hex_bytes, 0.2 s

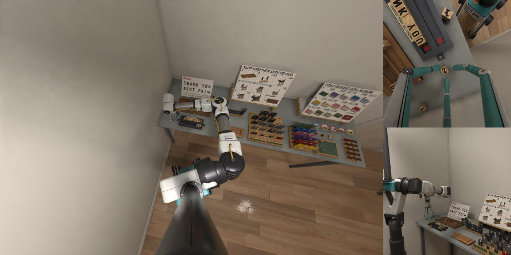R -168 1092 519, 0 100 -1, -93 0 -36, 36, tips 0 -24 200, 21 12 199, -21 12 199. Base. Camera 1145, 0 93 36, 100 0 0

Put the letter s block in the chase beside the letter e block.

8017FC7FF800800800CBF800800800800800800800800800800800800
